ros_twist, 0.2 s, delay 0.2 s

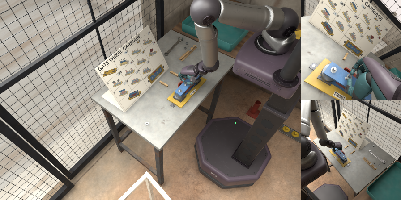R 359 171 883, 1 0 -100, 100 0 1, 6, tips 18 31 107, 18 60 109, 7 44 66, -10 42 58, -22 40 53. Base. Camera -75 898 1883, 42 -42 -81, -76 -65 -6

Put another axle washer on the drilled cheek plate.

twist: {linear: {x: -0.002, y: -0.003, z: -0.003}, angular: {x: 0.00, y: 0.00, z: 0.00}}
gripper: {position: 0.000}
thumb: {thumb_x: 0.000, thumb_y: 0.000, thumb_z: 0.000}
index: {index_x: 0.000, index_y: 0.000, index_z: 0.000}
middle: {middle_x: 0.000, middle_y: 0.000, middle_z: 0.000}
ring: {ring_x: 0.000, ring_y: 0.000, ring_z: 0.000}
little: {little_x: 0.000, little_y: 0.000, little_z: 0.000}
cmd_vel: {linear: {x: 0.000, y: 0.000}, angular: {z: 0.00}}
